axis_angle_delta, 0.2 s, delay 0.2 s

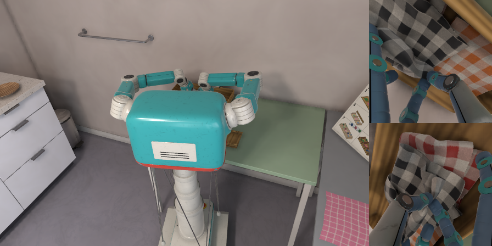R 557 -64 86, 52 -1 -86, -73 51 -45, 0, tips 0 -5 122, 75 0 122, 0 5 121, -76 0 122. L 583 48 89, 47 -23 -85, -78 35 -52, 0, tips 0 2 123, 83 0 119, 0 -7 125, -75 0 122. Base. Camera -952 -270 1095, 76 19 -62, 18 -98 -9

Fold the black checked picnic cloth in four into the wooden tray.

right position: -0.7 0.2 -0.7; rotation: 0.21 0.98 0.00 3.2; thumb: 0.0 1.9 -1.3; index: 0.0 0.0 0.0; middle: 0.0 -2.4 -1.9; ring: 0.0 0.0 0.0
left position: -0.7 0.1 -0.7; rotation: 0.22 0.98 -0.01 3.9; thumb: 0.0 -2.0 -1.6; index: 0.2 0.0 -0.2; middle: 0.0 3.1 -2.6; ring: 0.0 0.0 0.0
